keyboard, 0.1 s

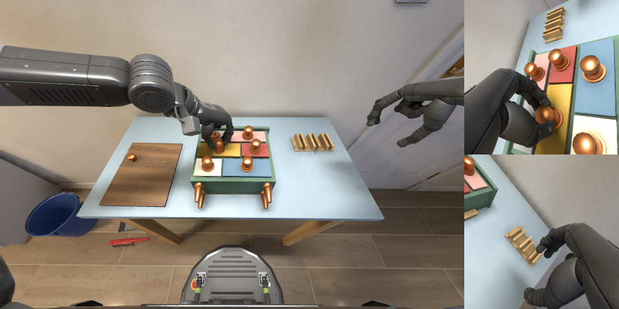R 344 239 248, 0 100 0, -33 0 94, 55, tips 15 12 125, 24 81 125, 6 82 125, -10 40 66, -22 39 59. L -39 333 296, 0 100 0, -83 0 -55, 20, tips 15 -29 125, 24 -64 126, 6 -65 125, -10 -42 57, -22 -42 52. Base. Head 0 46. Camera 469, 0 80 60, 100 0 0

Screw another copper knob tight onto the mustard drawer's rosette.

L> e8 x15 little -1 -1 -1
